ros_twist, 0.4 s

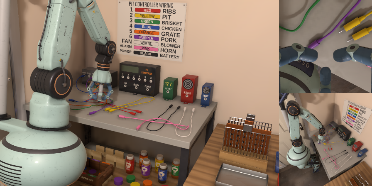R 255 -25 64, -13 6 -99, 3 -100 -7, 27, tips 0 -21 132, 18 11 132, -19 11 133. Base. Camera -882 -749 529, 87 39 -30, 42 -91 4

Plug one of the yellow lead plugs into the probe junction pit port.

twist: {linear: {x: 0.110, y: -0.107, z: -0.064}, angular: {x: 0.34, y: -0.01, z: -0.88}}
gripper: {position: 0.026}
thumb: {thumb_x: 0.000, thumb_y: 0.000, thumb_z: 0.000}
index: {index_x: 0.000, index_y: 0.000, index_z: 0.000}
middle: {middle_x: 0.000, middle_y: 0.000, middle_z: 0.000}
cmd_vel: {linear: {x: 0.000, y: 0.000}, angular: {z: 0.000}}
